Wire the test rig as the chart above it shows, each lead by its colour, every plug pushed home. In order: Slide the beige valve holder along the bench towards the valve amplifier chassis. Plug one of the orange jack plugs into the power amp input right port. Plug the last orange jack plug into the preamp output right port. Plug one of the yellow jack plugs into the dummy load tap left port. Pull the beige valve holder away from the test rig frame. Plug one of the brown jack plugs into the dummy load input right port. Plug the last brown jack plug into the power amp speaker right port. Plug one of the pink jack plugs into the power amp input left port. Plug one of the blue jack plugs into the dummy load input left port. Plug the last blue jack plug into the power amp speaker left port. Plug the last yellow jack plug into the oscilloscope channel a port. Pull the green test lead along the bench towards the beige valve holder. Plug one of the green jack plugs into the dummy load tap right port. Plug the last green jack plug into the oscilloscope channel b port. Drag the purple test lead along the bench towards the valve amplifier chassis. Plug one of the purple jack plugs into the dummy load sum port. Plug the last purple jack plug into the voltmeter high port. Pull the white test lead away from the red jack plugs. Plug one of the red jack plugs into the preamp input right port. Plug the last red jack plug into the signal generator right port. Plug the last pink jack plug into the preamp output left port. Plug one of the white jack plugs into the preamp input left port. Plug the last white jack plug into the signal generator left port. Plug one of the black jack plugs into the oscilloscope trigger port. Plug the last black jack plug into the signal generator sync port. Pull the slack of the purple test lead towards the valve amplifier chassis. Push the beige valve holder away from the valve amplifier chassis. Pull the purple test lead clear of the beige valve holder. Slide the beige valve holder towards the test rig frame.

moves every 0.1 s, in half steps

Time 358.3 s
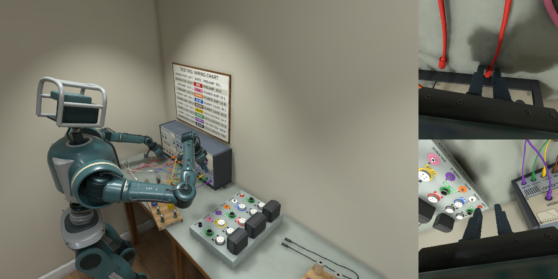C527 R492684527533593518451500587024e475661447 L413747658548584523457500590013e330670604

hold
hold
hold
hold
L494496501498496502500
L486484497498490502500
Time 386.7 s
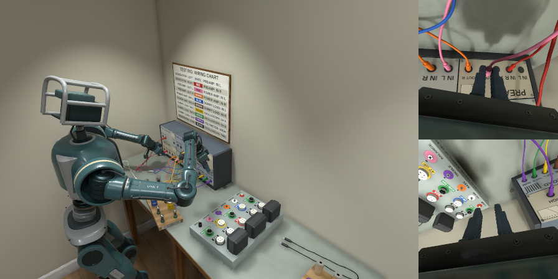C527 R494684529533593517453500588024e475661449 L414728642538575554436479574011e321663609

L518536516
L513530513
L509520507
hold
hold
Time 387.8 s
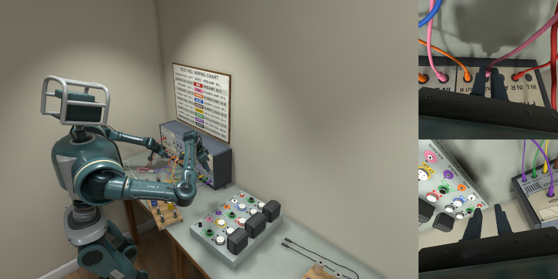C527 R494684529533593517453500588024e475661449 L419734646536578552437479575011e328668609

L515500511
L517500514
L517500514
L520498516
L520500516
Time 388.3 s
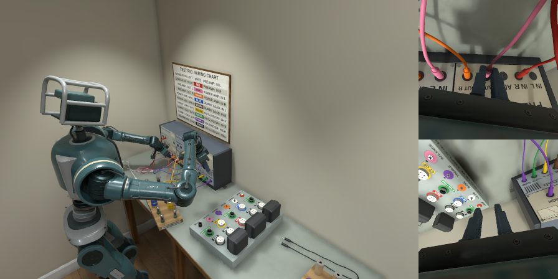C527 R494684529533593517453500588024e475661449 L422734649534579551437479574011e332669609

L522500518
hold
hold
L513500511
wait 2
L517500512
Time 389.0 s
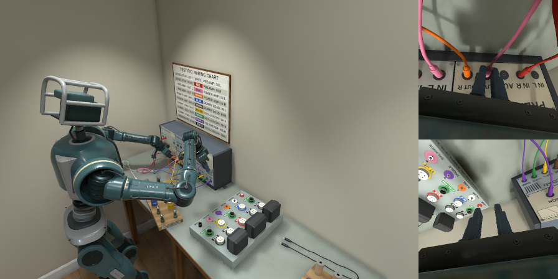C527 R494684529533593517453500588024e475661449 L423734650533580551437479574011e334670609

L519500514
L520500516502502496500
hold
L520500516
hold
hold
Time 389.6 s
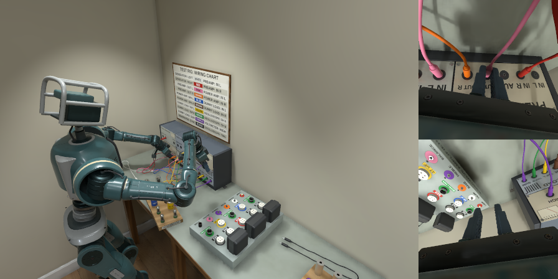C527 R494683528533593517453500588024e475661449 L423734650532580550437479575011e335670609

L511500507
L502500500
L500500498
L500500498502502498514
hold
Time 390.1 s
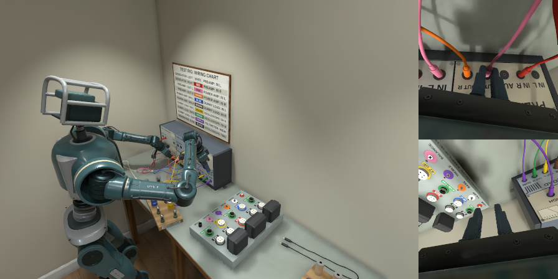C527 R495684529533593517453500588024e475661449 L423734650534579551437479575015e333670609

hold
hold
hold
L496496496
L491490491
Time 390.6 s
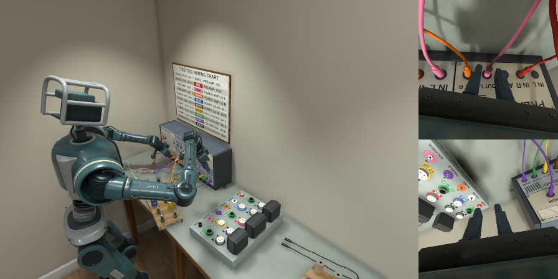C527 R494684529533593517453500588024e475661449 L423734649535579551437479575025e332669609

L486482483498498502500
L482476478
L478468476498498502500
L474462474
L473452472498500502500
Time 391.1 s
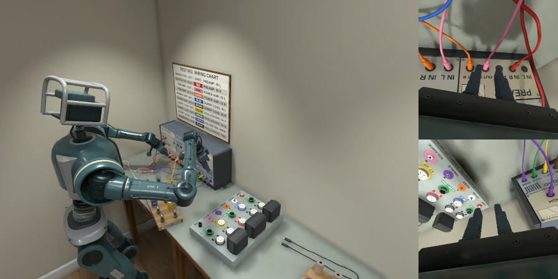C527 R494684529533593517453500588024e475661449 L417725643532580550437479574025e326665610

L471444473
L474434476
L478428478
L482424484
L487424489
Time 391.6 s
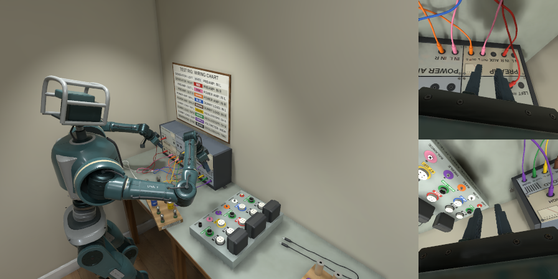C527 R494684529533593517453500588024e475661449 L410706637532581550437479575025e318655610

L493440493
L495462494
L498482498
hold
hold
hold
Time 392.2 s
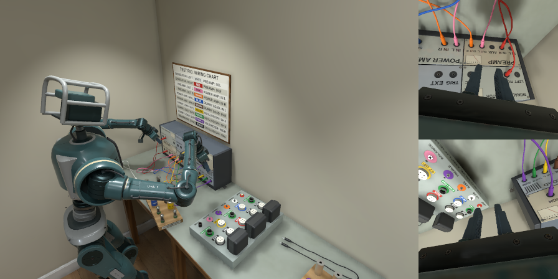C527 R494684529533593517453500588024e475661449 L409698636532581550437479575025e316652610

L497504494500506500500
L493506489500512500500
L486510483498520498500
L482514476496530498500
L477516472496534498500
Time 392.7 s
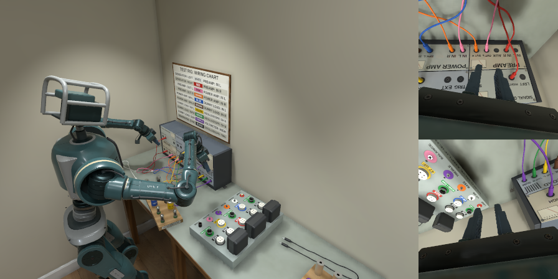C527 R494684529533593517453500588024e475661449 L406701632540581543449481584025e309648608

L477516472496536500500
L477516470496536500500
L475518468496536500500
L475518468494536501500
L475518470494536501500
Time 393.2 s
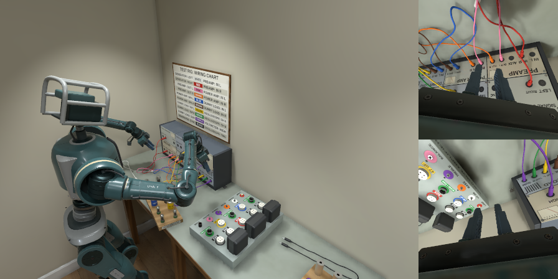C527 R494684529533593517453500588024e475661449 L400705624551583523480485597025e300637603

L475518470496536500500
L473518468496536500500
L473516468496536500500e485486487
L473516468496538502503
L473516468496538502500
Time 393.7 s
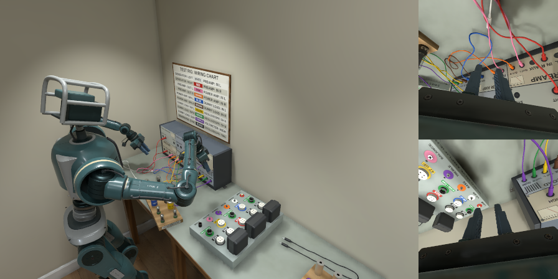C527 R494684529533593517453500588024e475660449 L392710615555583501514489598027e295632599

L471520467494536505500
L471518469494536505500
L471518469496538502500
L471516467496538502500
L471516467496536502500
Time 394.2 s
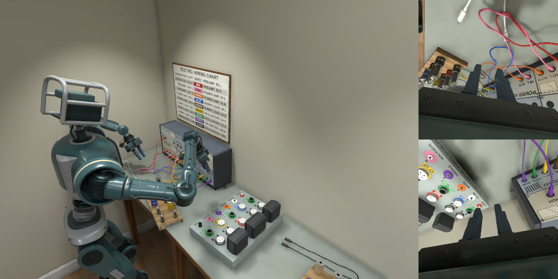C527 R494684529533593517453500588024e475661449 L384715606550584479547494588028e294631598

L469518469496536502500
L469518471496538504500
L469518469498538504500
L469518471498534504500
L472526475498530504500
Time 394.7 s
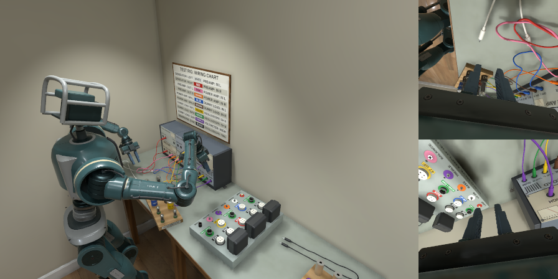C527 R494684529533593517453500588024e475660449 L375719598537585462574498567028e294632599

L478538482498524504500
L487550489498514502500
L493554495500506502500
L498544498
L500530500500500500500
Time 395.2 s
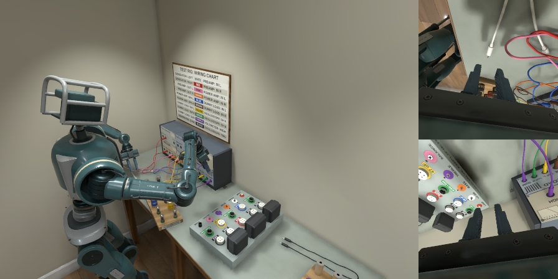C527 R494684529533593517453500588024e475660449 L372732595530585457582500557028e298638602

L500516500
hold
hold
hold
L504512498
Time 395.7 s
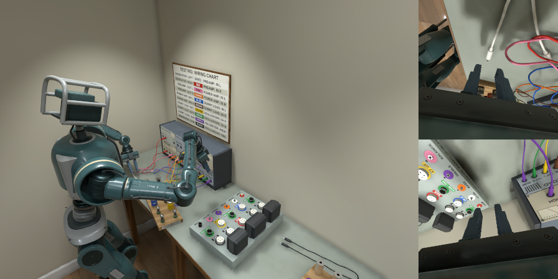C527 R494684529533593517453500588024e475660449 L372734595530585457582500557028e299639603

L505526493
L507538489
L505544489
L503542494
L502532498
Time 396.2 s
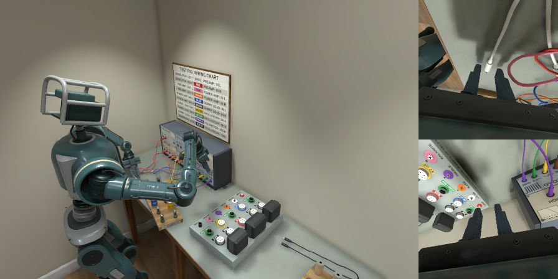C527 R494684529533593517453500588024e475660449 L374744592530585456582500557028e303645605

L500524500
L500516498
L500508500
L500508500500500500472
hold
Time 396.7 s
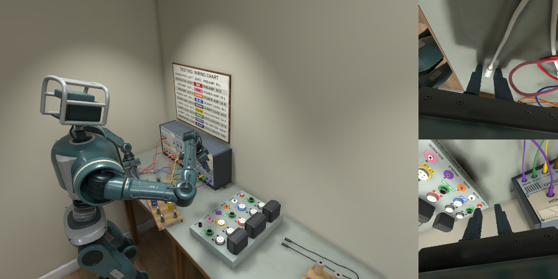C527 R494684529533593517453500588024e475660449 L373746592530585456582501557018e304647605

hold
hold
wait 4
L502492502502498500500
L502474504502494500500
L500446504500492500500
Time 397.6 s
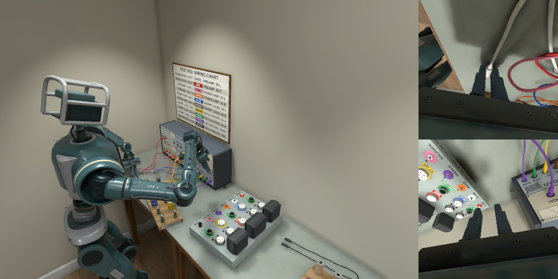C527 R495684529533593517453501588024e475661449 L374744592531585457581500559011e303645605

L497426506500488500500
L495428514500482500500
L494444525500478500500
L492464539500472498500
L488478547500466498500
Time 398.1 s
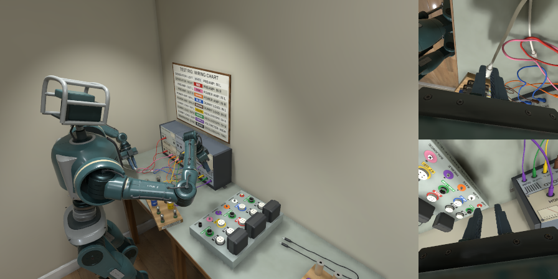C527 R495684529533593517453500588024e475660449 L372728598539585464568500573011e295633599

L487486551498464500500
L487490551500464500500
L487490551500464500500
L487488551500464500500
L487488553502464500500
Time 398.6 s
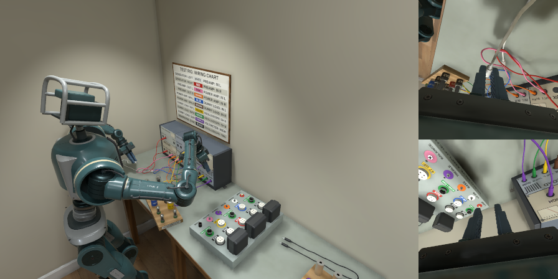C527 R494684529533593517453500588024e475660449 L368725612548585479539500592011e292628596

L487490553502464498500
L491492553500464498500
L497494556500464500500
L505500558500466502500
L511504559500466502500
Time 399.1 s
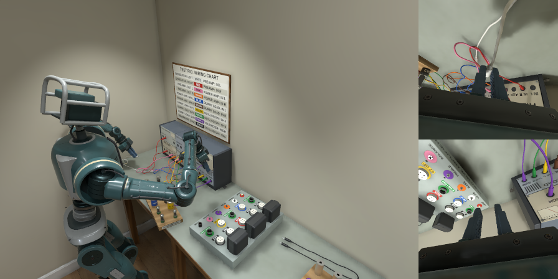C527 R494684529533593517453500588024e475660449 L367723628552585497506500600011e292627596

L514504561500464502500
L514504563500464502500
L516504561500464502500
L516504561500464500500
L515504557498464500500
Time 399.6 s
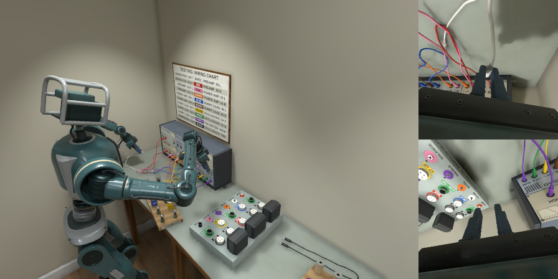C527 R494684529533593517453500588024e475660449 L371724645549586514472500596011e297630600

L517504551496468500500
L524502538490474497500
L531498527485480493500
L534496521483484492500
L536496517481486492500
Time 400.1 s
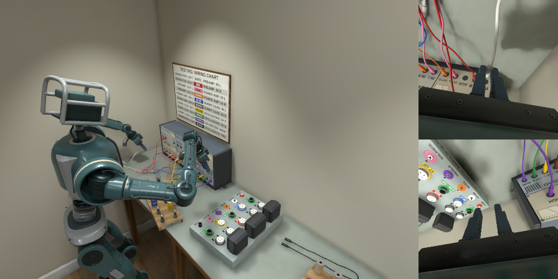C527 R494684529533593517453500588024e475660449 L378725655548586516451511586011e302639604

L539496514481486490500
L539498514481486488500
L539496514483486486500
L538496517485486485500
L536500517485486487500
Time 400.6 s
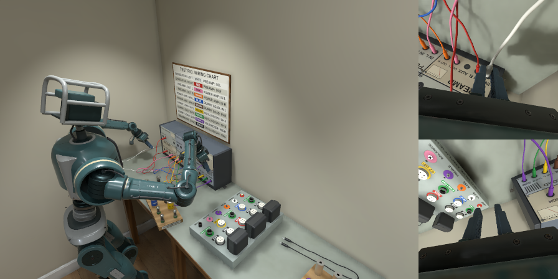C527 R494684529533593517453500588024e475660449 L389724659556582508443531576011e307649607

L536508517487488487500
L532520517493492491500
L526530518496496496500
L522536518e537534505
L518538516e537526507
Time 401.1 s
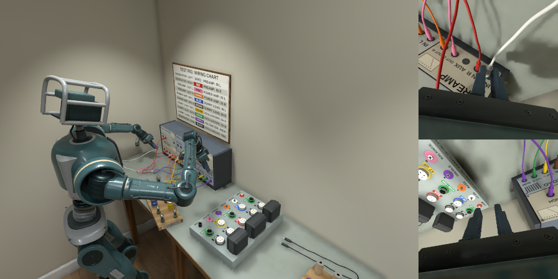C527 R494684529533593517453500588024e475660449 L397730664561579506440541569011e316660608

L513530513e528522503
L509518509
L504510504
hold
hold
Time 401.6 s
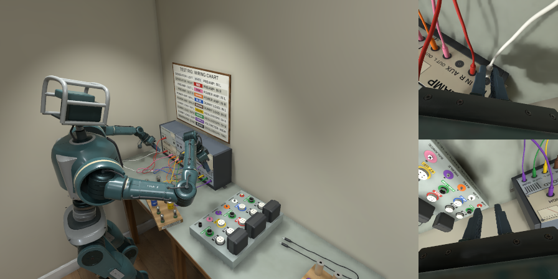C527 R494684529533593517453500588024e475661449 L400734666561579506440540569011e321663609

hold
L500502504
L505502510
L509502513500502500500
L511502515
L515502515
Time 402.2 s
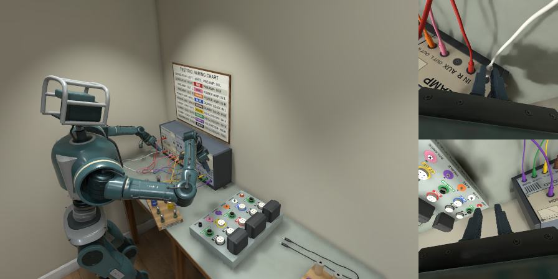C527 R494684529533593517453500588024e475661449 L402735669561579505441540570011e325666609

L517502514
L518500516
L524502520500498498500
L520504516
L515504513
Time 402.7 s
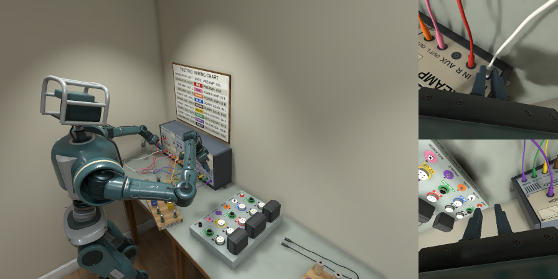C527 R494684529533593517453500588024e475661449 L405735672560580504441541570011e333668610

L513504509
hold
hold
L513502511
L515502513
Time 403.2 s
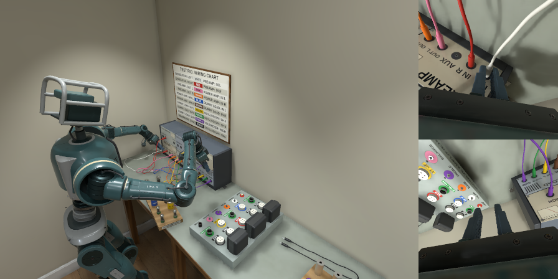C527 R494684528533593517453500588024e475661449 L405734672560580503441541570011e334668610

hold
hold
hold
L507500505
L498500500
L498500498
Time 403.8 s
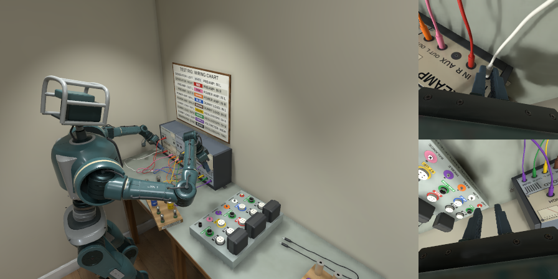C527 R495684529533593517453500588024e475661449 L405735672560580504441541570011e332668610

L498500498502500498514
L500500498500500500500
hold
hold
L498498500
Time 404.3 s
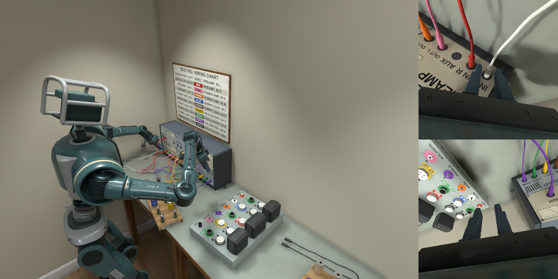C527 R495684529533593517453500588024e475661449 L405735672561579505441541570025e331668610

L494494499
L488490497
L482482496
L475474492498502502500
L469466489
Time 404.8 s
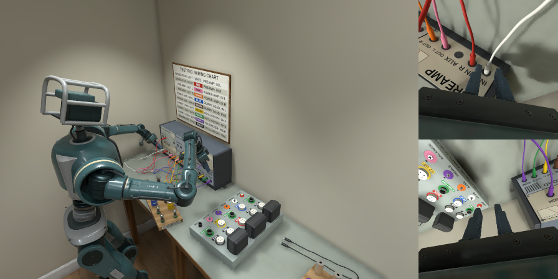C527 R494684529533593517453500588024e475661449 L401731671560580504441541570025e326665610

L468460485
L470452481
L472442477498502500500
L474432476
L476426480
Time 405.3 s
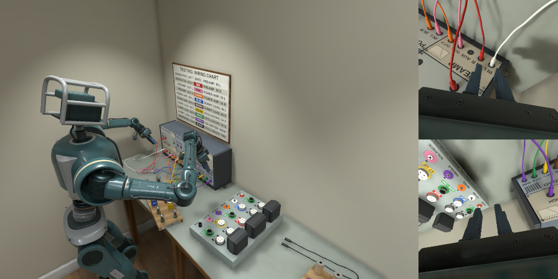C527 R494684529533593517453500588024e475661449 L393716665560580503441541570025e312653608

L480424484
L487426487
L493440493
L495462494
L500482498
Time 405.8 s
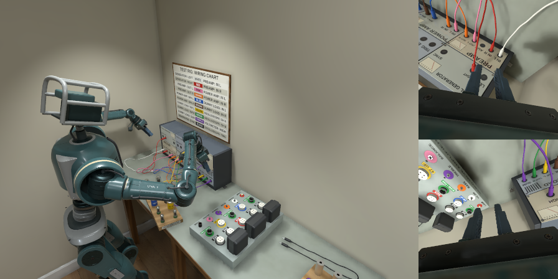C527 R494684529533593517453500588024e475661449 L389699662560580503441541570025e305643606

hold
L500500502
hold
L500500498
L495504494502504504500
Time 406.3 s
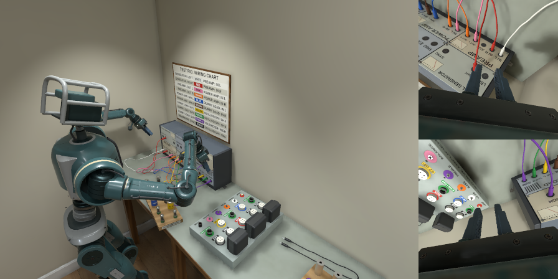C527 R494684529533593517453500588024e475661449 L389698662560580503441541570025e305643606

L491508491505506506500
L484512483507510509500
L478516476509516513497
L475518472509518515500
L475518472511518515500
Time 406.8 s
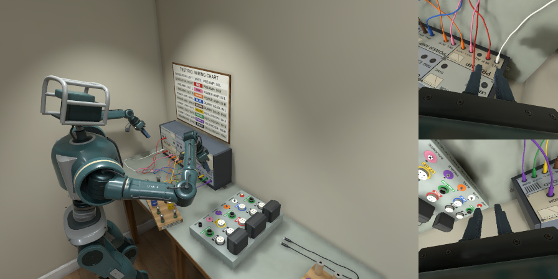C527 R494684529533593517453500588024e475661449 L384702657552585502446531579025e302640605

L475520472513520515500
L475518472513520513500
L473518472513520513500
L473518470515520513497
L475518472515520513500e485480487
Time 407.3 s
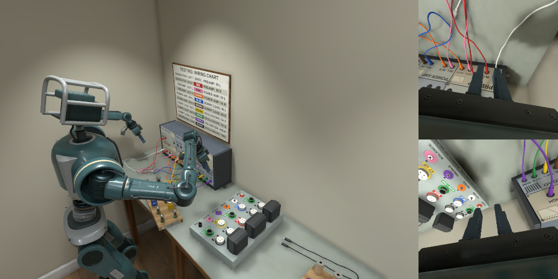C527 R494684529533593517453500588024e475661449 L377707649541591505460513591019e298633601

L475520472515520511500e485484487
L477524468513522509500
L478530462511526509500
L480542456507530507500
L481550450501532508500
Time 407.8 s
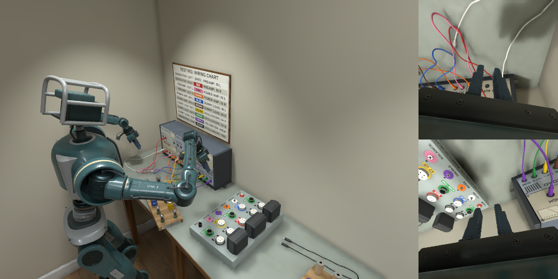C527 R494684529533593517453500588024e475661449 L371715639535593507482500598019e295629599

L483552445499532508500
L483554443499534508500
L483554445501532508500
L485548449501530508500
L488536461501522506500
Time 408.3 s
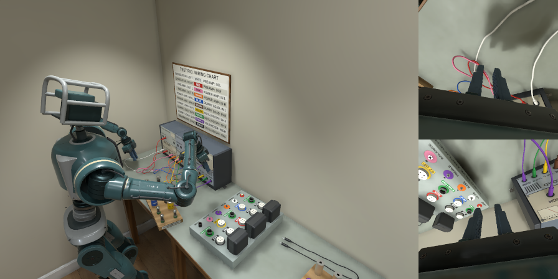C527 R494684529533593517453500588024e475661449 L366729624529596497513500599019e296630600

L494522476500514504500
L497512488500508502500
hold
hold
hold
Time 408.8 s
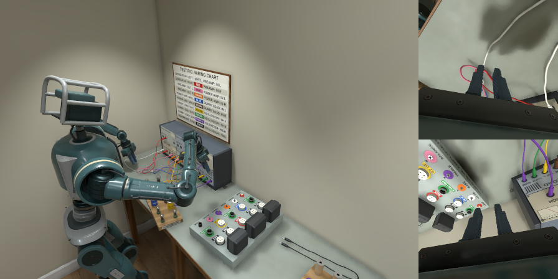C527 R494684529533593517453500588024e475661449 L365732621527596495520500598019e297631600

L502510498500502498500
L504524496500506496500
L505538493497510494500
L507546493497512492500
L507542493497510492500
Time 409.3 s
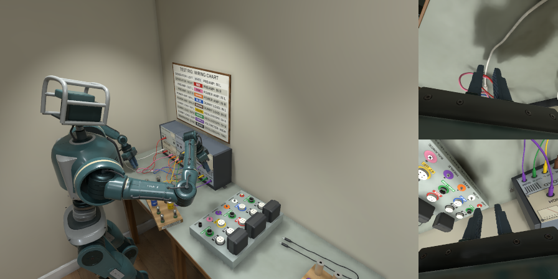C527 R494684529533593517453500588024e475661449 L367741619532594491528500596019e299636602

L504536496500506496500
L502528498
L500522498500502500500
L500516500
L500512500
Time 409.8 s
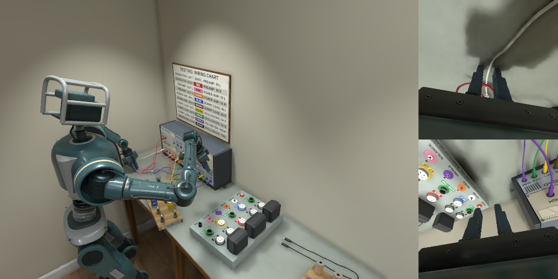C527 R494684529533593517453500588024e475661449 L367747618533594490530500595019e301641604

L500506500
L500506500500500500481
hold
hold
hold
